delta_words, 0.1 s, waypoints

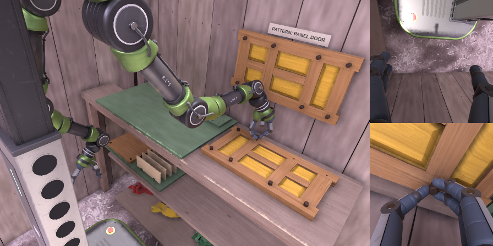R 367 674 961, 2 100 5, -97 0 23, 3, tips 0 -10 144, 12 10 146, -12 9 146. L -443 956 922, -12 98 -13, -68 -17 -72, 126, tips 0 75 145, 12 -74 147, -12 -74 147. Base. Camera 1574, 3 54 84, 100 -5 0

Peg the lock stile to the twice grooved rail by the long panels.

R down 6 tipaway 0 close 3t500517492i500483492m500485493 L right 0 tipaway 0 B500501500
